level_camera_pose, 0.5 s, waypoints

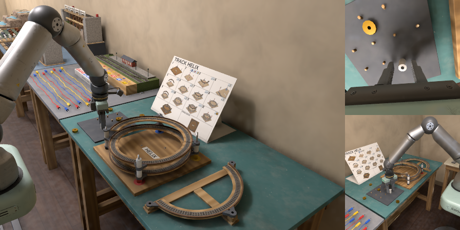R -298 656 1211, 0 100 0, 36 0 -93, 39. Base. Camera 691, 1 45 89, 100 -3 0
R425664553500600500536500407039 B500500500

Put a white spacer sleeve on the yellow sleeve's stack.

R425665553500600500536500407000
